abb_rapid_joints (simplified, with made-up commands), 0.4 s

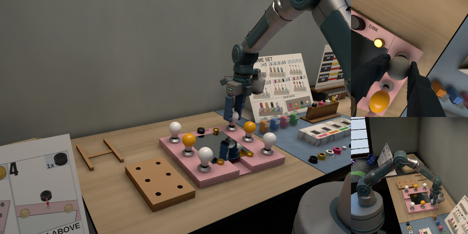R joints 9 44 87 0 49 155, 644 -98 81, 0 1 -100, 26 -96 -1, 41. Torso joints 114. Base. Camera -195 572 514, 83 -40 -39, -42 -91 4
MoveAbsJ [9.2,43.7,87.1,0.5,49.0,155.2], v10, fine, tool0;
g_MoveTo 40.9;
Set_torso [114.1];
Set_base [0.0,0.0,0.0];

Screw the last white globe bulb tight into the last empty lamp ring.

MoveAbsJ [9.3,43.8,87.0,0.4,49.2,155.2], v10, fine, tool0;
g_MoveTo 54.0;
Set_base [-0.1,-0.1,0.0];
